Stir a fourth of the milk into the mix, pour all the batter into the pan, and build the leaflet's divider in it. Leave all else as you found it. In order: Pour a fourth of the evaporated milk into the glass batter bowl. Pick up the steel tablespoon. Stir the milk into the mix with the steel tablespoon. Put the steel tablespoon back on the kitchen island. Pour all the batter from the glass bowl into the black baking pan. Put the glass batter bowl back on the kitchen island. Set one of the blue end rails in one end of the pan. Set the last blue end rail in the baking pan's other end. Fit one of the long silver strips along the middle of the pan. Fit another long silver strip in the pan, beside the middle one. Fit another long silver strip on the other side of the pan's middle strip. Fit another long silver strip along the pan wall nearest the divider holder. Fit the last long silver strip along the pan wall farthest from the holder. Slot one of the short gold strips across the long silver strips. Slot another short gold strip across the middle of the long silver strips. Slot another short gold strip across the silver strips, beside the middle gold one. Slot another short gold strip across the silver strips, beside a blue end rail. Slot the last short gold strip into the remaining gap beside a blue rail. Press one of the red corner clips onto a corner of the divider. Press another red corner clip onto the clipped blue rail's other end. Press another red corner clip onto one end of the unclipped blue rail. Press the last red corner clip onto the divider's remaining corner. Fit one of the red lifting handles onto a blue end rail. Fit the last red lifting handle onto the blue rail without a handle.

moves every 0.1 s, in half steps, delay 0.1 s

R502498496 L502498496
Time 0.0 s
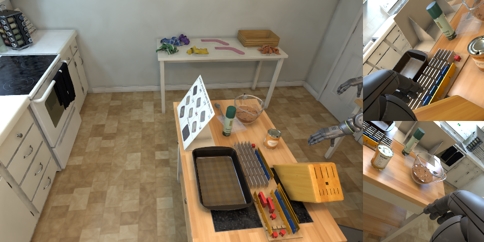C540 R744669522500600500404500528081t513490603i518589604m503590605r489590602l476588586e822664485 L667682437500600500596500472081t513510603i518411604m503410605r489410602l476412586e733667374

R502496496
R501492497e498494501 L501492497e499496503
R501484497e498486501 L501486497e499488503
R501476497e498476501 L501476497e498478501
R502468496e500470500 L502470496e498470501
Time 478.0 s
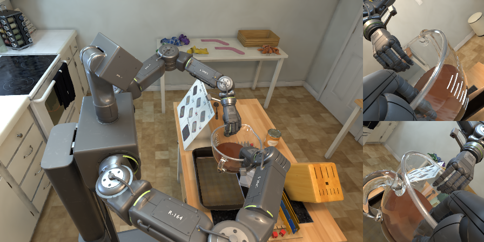C540 R559660385503599515483485597000t513535604i516547605m502548606r490550602l478552592e523616295 L553660429507599487487514598000t513468604i518457605m502455606r490453602l477451592e486608497

R544518529507500465500 L540520533504494465500
R540520521507500462500i497482491m501489494l500497499 L538520527505494464500
R535518514507500462500i497483492 L534520521507496462500
R531518506507502462500 L530518513505496461500
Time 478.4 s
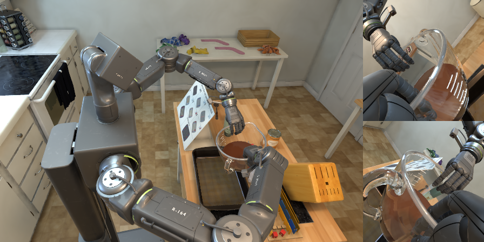C540 R568665391521596518479486597000t514535604i520547605m503548605r491550602l478552591e525618298 L561665435526596490488514598000t513468604i518457605m502455606r490453602l477451592e485611498

R526520502508502463500 L527520508505496461500
R524522501509502462500i500480490r500492496 L525522507505496461500
R524524501509502462500 L522524507505496464500
R524526501508502461500 L522524507505498464500
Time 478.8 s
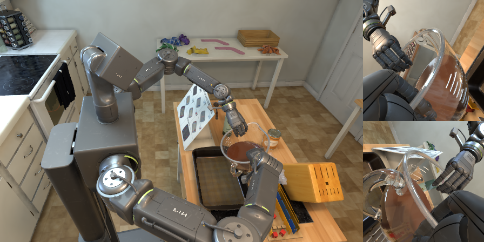C540 R575669392541589522476488596000t513535604i515547605m503548605r490550602l478553591e525620298 L567670436546588493491512599000t514468604i518457605m502455606r490453602l477451592e485614500

R522526502508502463500i499482491l499497499 L522526507504498462500
R517526501508502463500 L519524507504498462500t505464478i497518490m501509496l498507498
R516524499507502465500 L515524507504496462500
R511522499507502465500 L512520507505496464500
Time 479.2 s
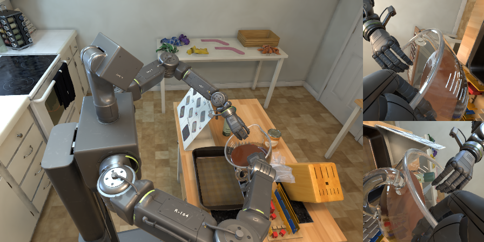C540 R580675393559577525474489596000t514535604i518547605m503548606r490551602l478553591e525623298 L572676437563578496493511599000t514468604i518457605m502455606r490453602l477451592e485619500

R508518499506500469500t504534478 L509518505504496468500
R502510497506500479500 L505508504502498478500i497518491m502510495
L499500502500498487500
hold
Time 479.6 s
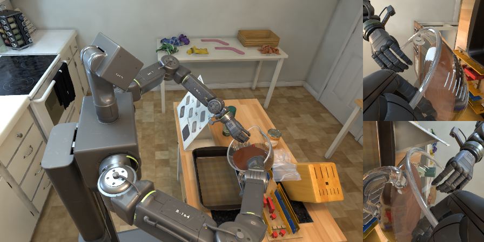C540 R583679394571566527472492595000t514536604i518547605m503548606r490551602l477553591e525627298 L576680438575566499494508599000t514468604i519456605m502455606r490453602l477451592e485623500

Li498519490r500504498l499507498
hold
hold
Lt504465479
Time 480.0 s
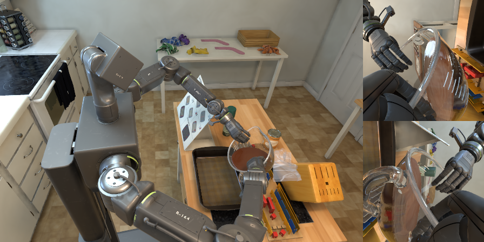C540 R583680394571564527471491595000t514536604i518547605m503548606r490551602l477553591e525628298 L576680438577564499495508600000t514468604i518456605m502455606r490453602l477451592e485623500

R495492496
Rt503533479m501488494
hold
hold
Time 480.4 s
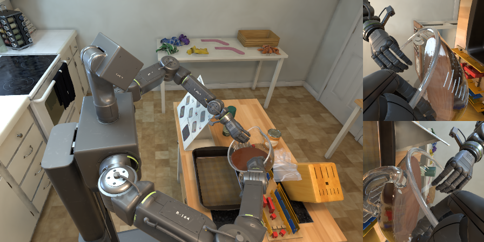C540 R583680394571564527471491595000t514536604i518547605m503548606r490551602l477553591e525628298 L576680438577564499495508600000t514468604i518456605m502455606r490453602l477451593e485623500

hold
hold
hold
Lt503465479m502511494l499508498
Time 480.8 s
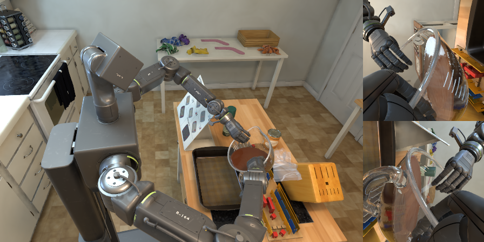C540 R583680394571564527471491595000t514536604i518547605m503548606r490551602l477553591e525628298 L576680438577564499495508600000t514468604i518456605m502455606r490453602l477451593e485623500

hold
Rt502534479m501487493
hold
hold
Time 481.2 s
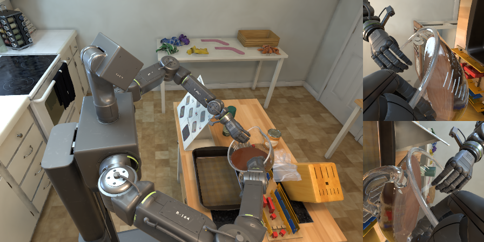C540 R583680394571564527471491595000t514536604i518547605m504548606r490551602l477553591e525628298 L576680438577564499495508600000t513468604i518456605m503455606r490453602l477452593e485623500

hold
Rm498486492
hold
hold
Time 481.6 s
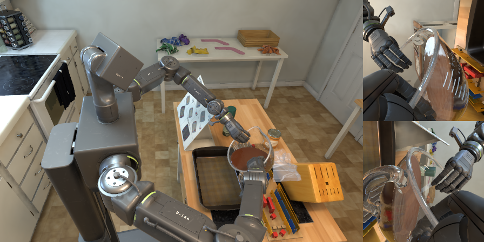C540 R584680394571564527471491595000t514536604i518547605m504548606r490551602l477553591e525628298 L576680438577564499495508600000t514468604i518456605m503455606r490453602l477452593e485623500

Rt503534478m504489494l501497500
hold
hold
Rt502534479m500487493 Lr500503499l500508497
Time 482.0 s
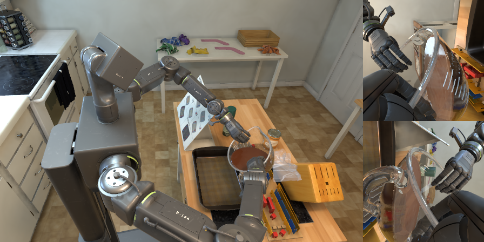C540 R583680394571564527471491595000t514535604i518547605m504548606r490551602l477553591e525628298 L576680438577564499495508600000t514468604i518456605m503455606r490453602l477452593e485623500

hold
hold
hold
hold
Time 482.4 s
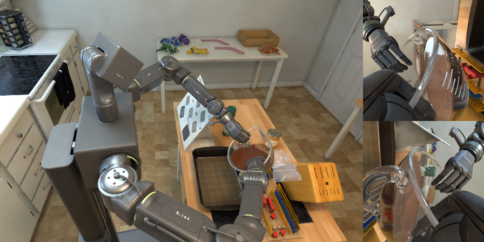C540 R583680394571564527471491595000t513535604i518547605m501548605r490551602l477553591e525628298 L576680438577564499495508600000t514468604i518456605m503455606r489453602l477452593e485623500

hold
hold
hold
hold
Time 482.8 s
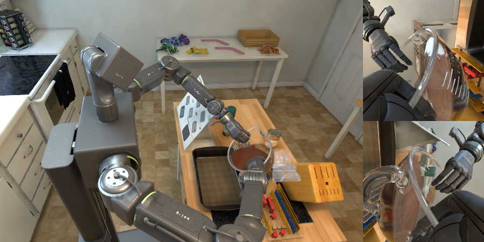C540 R583680394571564527471491595000t513535604i518547605m501548605r490551602l477553591e525628298 L576680438577564499495508600000t514468604i518456605m503455606r489453602l477452593e485623500

hold
hold
hold
hold
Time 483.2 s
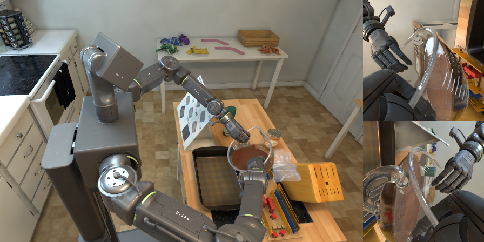C540 R583680394571564527471491595000t513535604i518547605m501548605r490551602l477553591e525628298 L576680438577564499495508600000t514468604i518456605m503455606r489453602l477452593e485623500

hold
Ri498482492l499497499
hold
R495496496502502494500 L496492502498498493500
